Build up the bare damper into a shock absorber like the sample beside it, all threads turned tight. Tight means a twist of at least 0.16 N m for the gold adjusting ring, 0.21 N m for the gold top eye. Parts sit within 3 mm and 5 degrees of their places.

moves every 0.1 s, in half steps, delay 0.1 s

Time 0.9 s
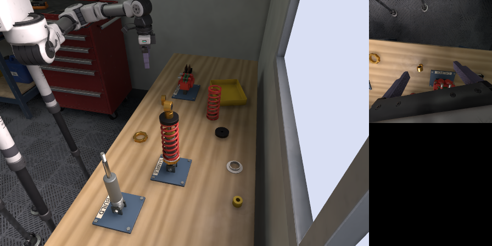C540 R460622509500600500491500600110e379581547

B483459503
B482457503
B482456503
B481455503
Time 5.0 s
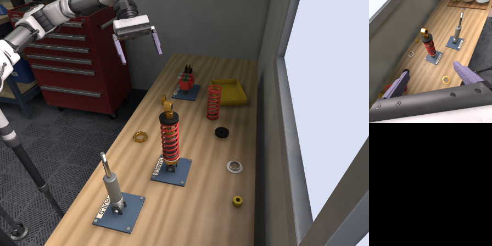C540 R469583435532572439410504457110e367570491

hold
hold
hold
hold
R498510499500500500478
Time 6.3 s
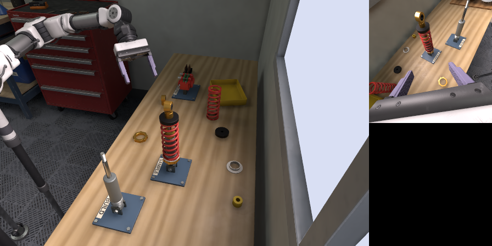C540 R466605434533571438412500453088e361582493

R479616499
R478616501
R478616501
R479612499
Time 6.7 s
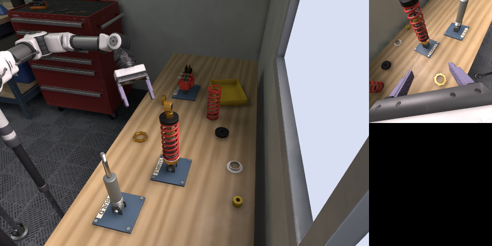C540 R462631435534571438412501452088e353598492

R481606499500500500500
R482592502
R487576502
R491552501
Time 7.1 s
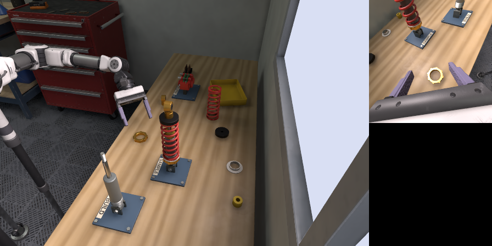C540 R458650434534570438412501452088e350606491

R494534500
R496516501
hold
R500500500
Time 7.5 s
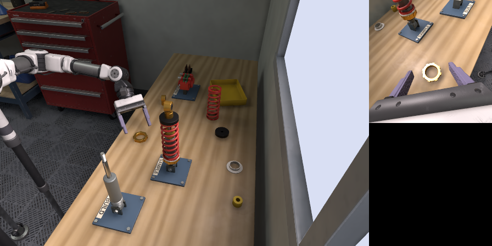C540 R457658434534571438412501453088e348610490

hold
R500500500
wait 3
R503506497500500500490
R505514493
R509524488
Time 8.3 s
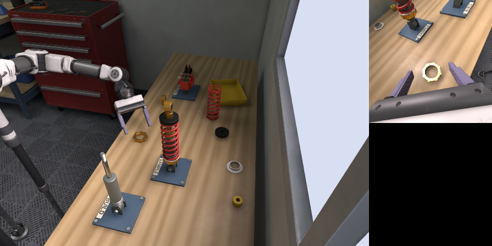C540 R457659434534571438412501453081e349611490

R512532485
R509532486
R505528491
R501518496
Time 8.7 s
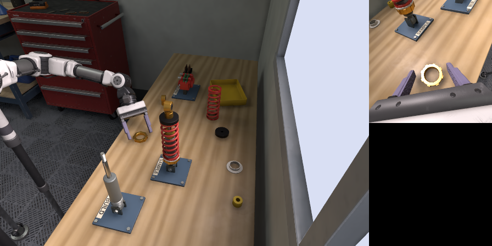C540 R459665432534571438412500453078e351613489

R500512500
hold
hold
hold
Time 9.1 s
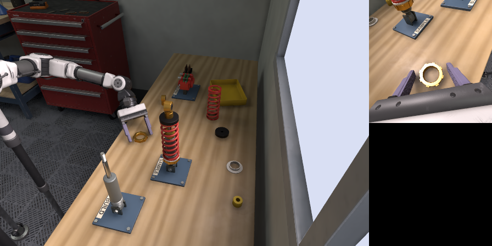C540 R459667431534571438412500452078e351614488

R500500500500500500460
R500500500499500502460
R500500500499500502460
R502500501500500500460
R500500500500500500460
R500500500500500500490
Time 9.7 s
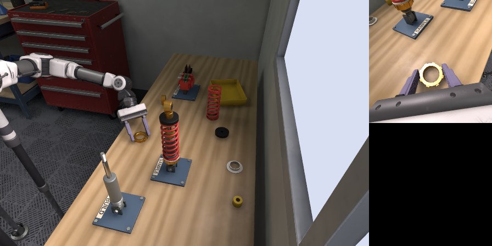C540 R459667431533571438412500452057e352614488

R500500500500500500490
R500500500500500500490
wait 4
R501492498
R501484496
R500468489
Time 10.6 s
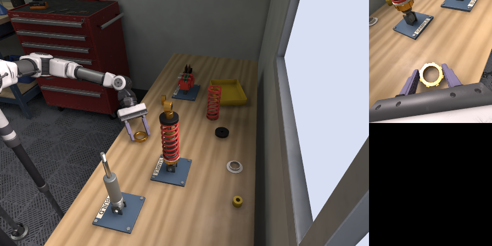C540 R459666431533571438412500452056e352613489

R499454478500498500500
R498434463
R501422451498498499500
R499414438498496499500
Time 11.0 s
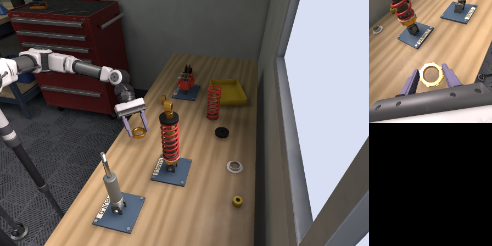C540 R459656426534571438413500451056e353609490

R498410429
R498408423500496500500
R499408421500496500500
R499408421500494500500
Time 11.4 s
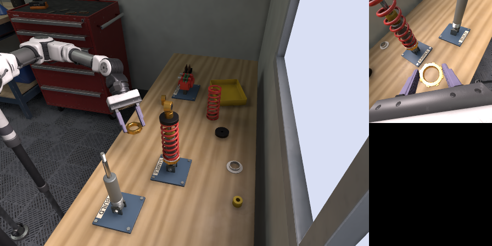C540 R459637412536571439414500449056e358598492

R499408421
R498412418498496499500e556438493
R495414415498494499500e557436489
R491418414
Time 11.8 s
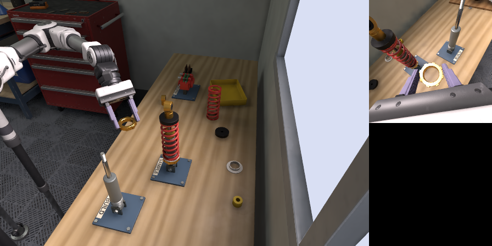C540 R458617393539571441416500445056e372581492

R489422413500494500500
R487430408500494500500
R488440404500494500500
R489456402498494499500
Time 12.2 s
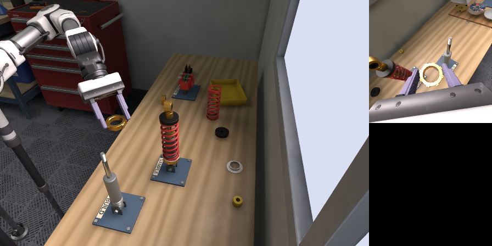C540 R456604377541571442418500442056e381569488

R493470404498494499500
R494486413
R494496428500496500500e566476452
R498502448e555502467
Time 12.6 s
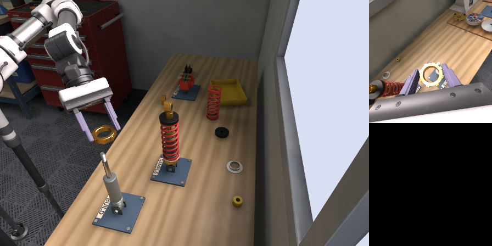C540 R454598356543570444420500439056e399554475

R500504466e542516479
R501502485e521512490
R499500496e508506496
hold
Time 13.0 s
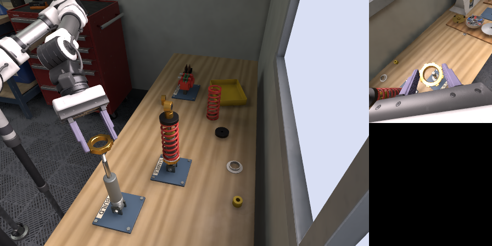C540 R454599352543570444421500439056e405556472

hold
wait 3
R501504498
R502512494
R501522492
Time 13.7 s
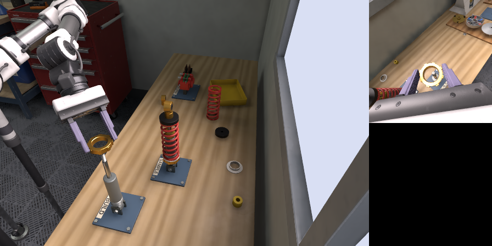C540 R455600351543570444421500439056e406556472

R502534490
R502550490
R500566494
R499576497
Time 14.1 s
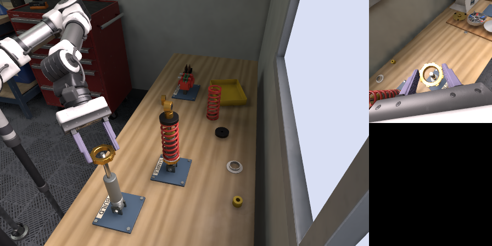C540 R455608349544570444421500439056e408559470

R498578499
R500568500
R500554500e511532500
R499542502
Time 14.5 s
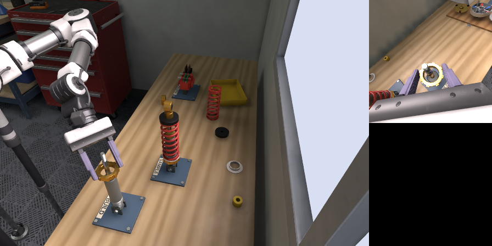C540 R455623349544570444421500439056e412570470

R497540501
R498552499
R500566500
R500576500e508560496
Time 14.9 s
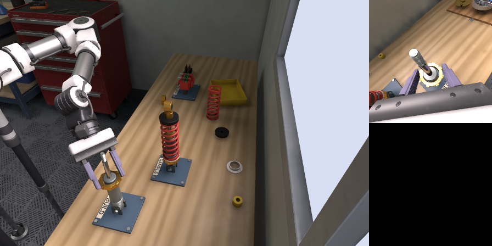C540 R455632349544570444421500439056e413575470

R500576500e508556496
R498560499
R498538499
R497520501
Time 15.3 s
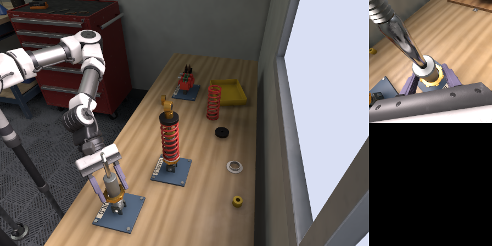C540 R455646349544570444421500439056e415586470

hold
R500500500
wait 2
R500502500
R500506500
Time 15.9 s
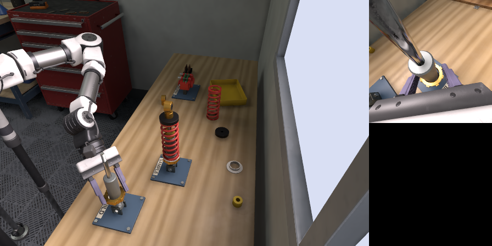C540 R455647349544570444421500438056e415589470

R500508500
R500510500
R500510500
R500510500
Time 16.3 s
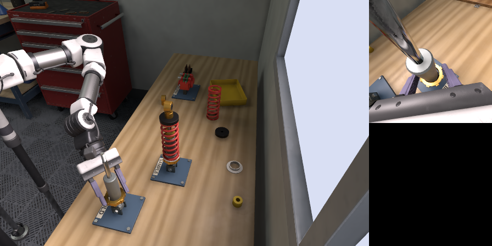C540 R456649349546569445422502437056e414592470

R499500502501502504500
R497500501
hold
hold
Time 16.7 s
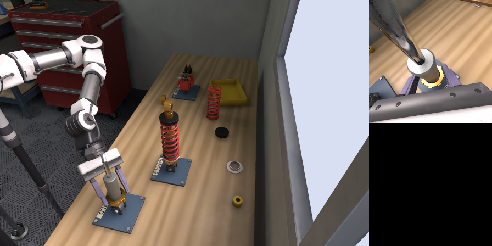C540 R456649349545570445421501438056e415591470

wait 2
R494500500499514504500
R492500499499526504500
R491500501499534502500
R491500501499534502500
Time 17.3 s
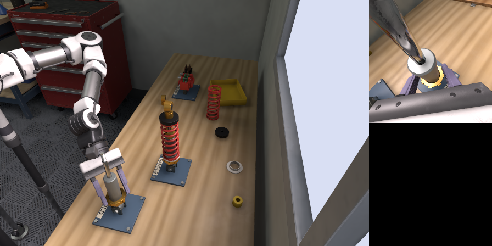C540 R456649349539570441416500445056e415586470

R490498503501534503500
R492496504501530503500e515380459
R494496504502518501500
hold
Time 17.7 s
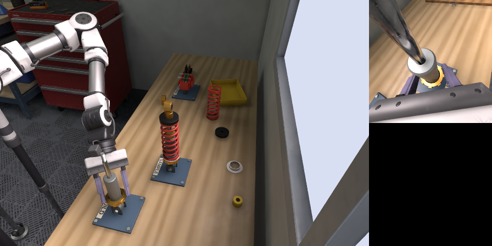C540 R455649348524570433406500466056e417568466

R496496505500502500500
hold
hold
R500498500500500500500
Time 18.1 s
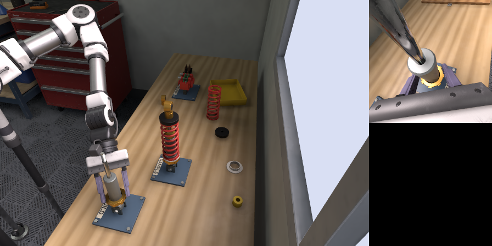C540 R455649348522570433405500469056e417564464

hold
hold
hold
R500500500
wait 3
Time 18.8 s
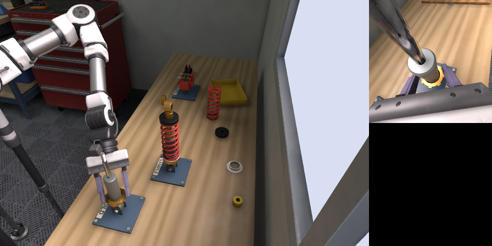C540 R455649348522571433405500469056e418564464

R500500500500500500512
hold
hold
hold
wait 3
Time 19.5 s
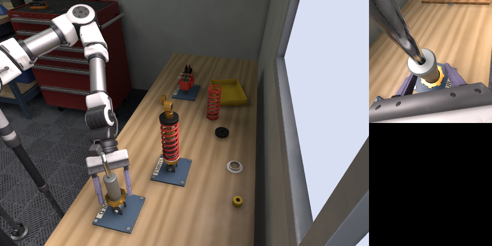C540 R455649348522571433405500469068e418564464

R500500500494500498500
R498500499482500496500
R499502496467500490500
R501506492454500485500
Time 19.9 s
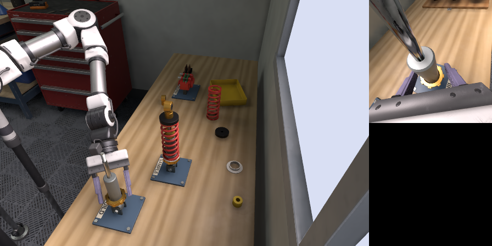C540 R455649348524562425405500469068e414574470

R504508489447500483500
R503508491445500482500
R503506492450500484500
R502506494462500488500
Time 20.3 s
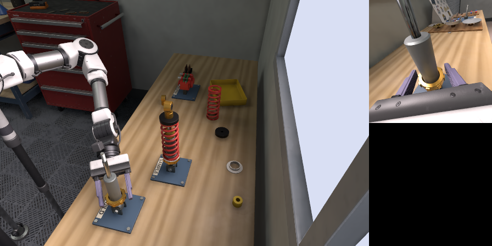C540 R455651347529532410405500469068e405596477

R493502502477500494500
R483500511
R487500489
R510500444500500500500
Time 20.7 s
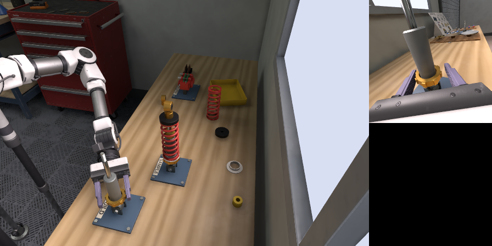C540 R454652347531518406405500469069e401606478

R527500433
R533500463
R520500522e514464503
R496500569
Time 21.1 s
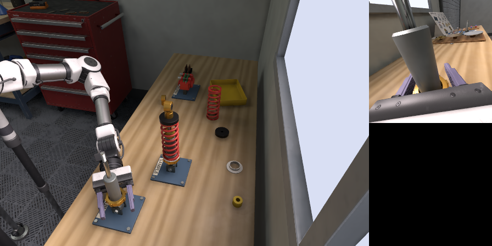C540 R459652339530518406405500469068e405613472

R475502568
R468500535
R480500478
R504502429
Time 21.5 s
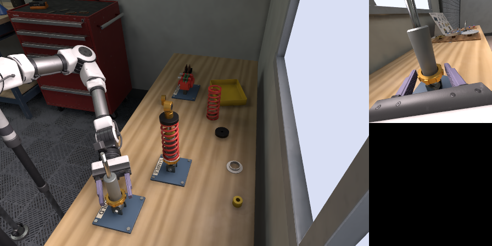C540 R454652348531518406405500469068e400604478

R525502430
R532500465
R520500522
R498498570
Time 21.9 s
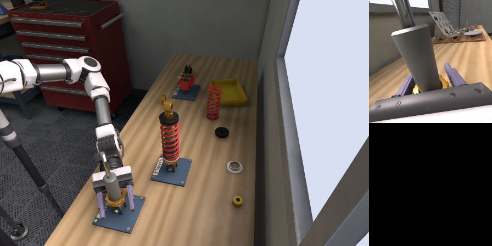C540 R459652340530517406405500469069e406610473

R477500570e464448540
R468500535e463490527
R478502477
R504502429
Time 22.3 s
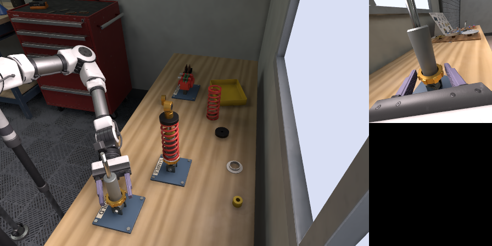C540 R454652348530518406405500469068e400605478

R525500430
R532500465
R522500523
R498500570
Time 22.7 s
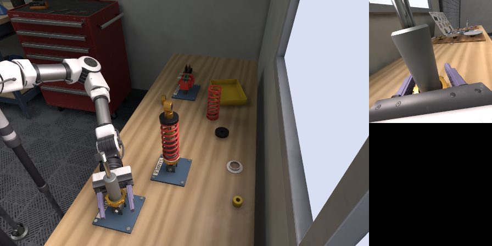C540 R459652339530518406405500469068e405613472

R475500570
R467500537
R478500477
R504502429
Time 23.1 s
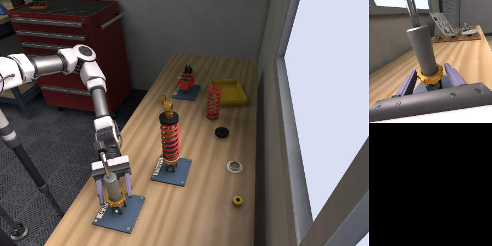C540 R454652349531518406405500469068e401604478

R525500430
R534500466
R520500522
R496500569e484434532
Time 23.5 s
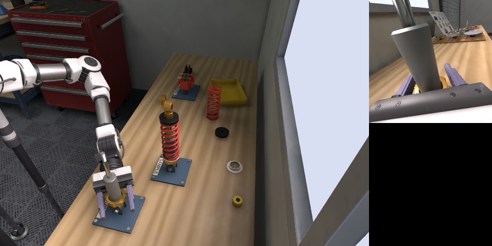C540 R459652339530518406405500469068e406612472

R484502573
R494502547
hold
hold
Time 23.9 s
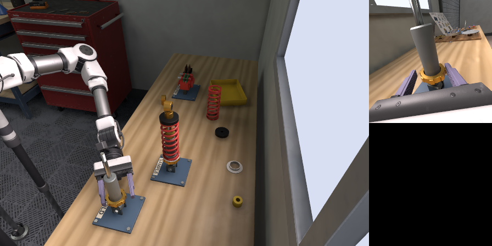C540 R456652349530517406405500470070e402602477

R504502501
R490500498
R478500485
R490500452
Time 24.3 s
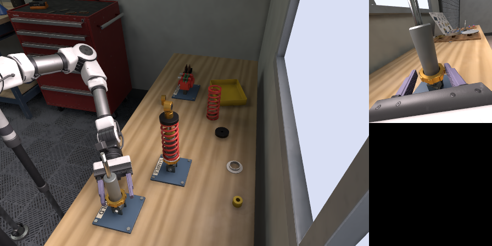C540 R455652349530518406405500469068e402602478

R515500424
R532500441
R531500486
R511500545
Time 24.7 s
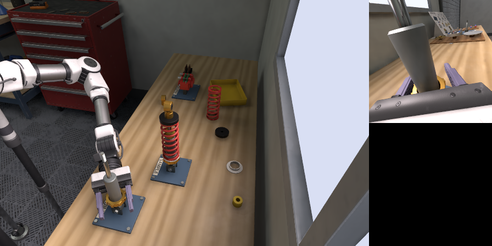C540 R459652339530518406405500469068e406612472

R485500576
R472500560e461464537
R469500514e468510518
R489502455
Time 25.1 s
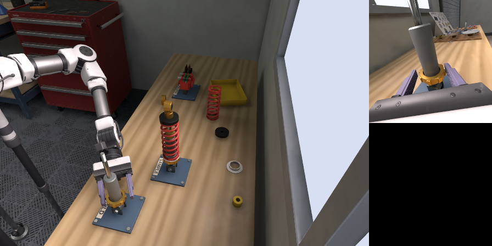C540 R454652348531518406405500469068e400605478

R513500424
R530500441
R531500486
R511500545
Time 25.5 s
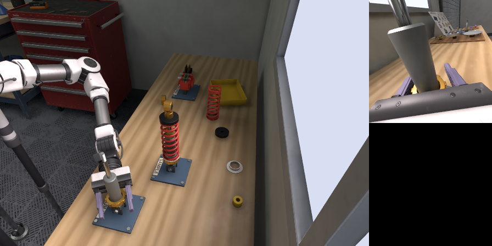C540 R458652338530518406405499469068e404614473

R487500576
R470500559
R469500514
R489502455
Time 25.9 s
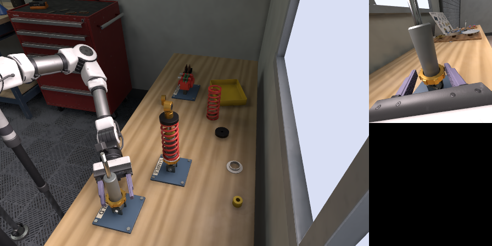C540 R454652348530518406405500469068e401604478

R515502424
R530500441
R531500486
R511500545e502446518
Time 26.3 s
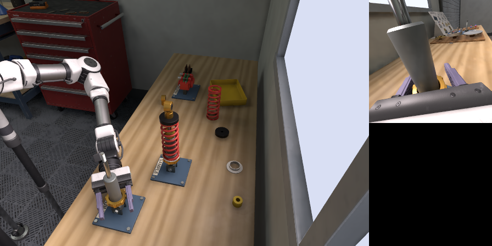C540 R459653339530518406405500469068e406611472

R485500576
R470500559
R469500514
R489502455
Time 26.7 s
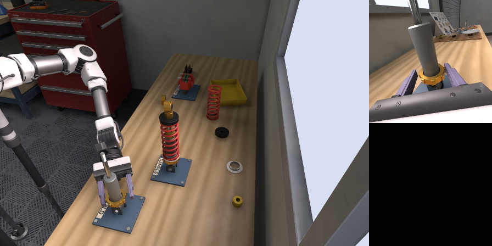C540 R455652349530518406405500469068e402603477

R515500424
R528500440
R531500486
R513500545
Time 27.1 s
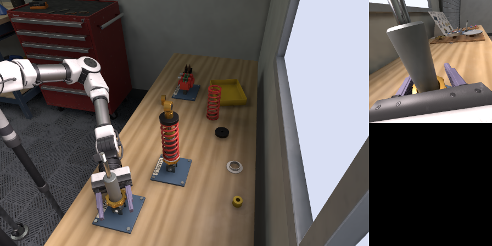C540 R458653338530518406405499469068e404613472

R485500576
R470500559e461464537
R469500514
R489500455
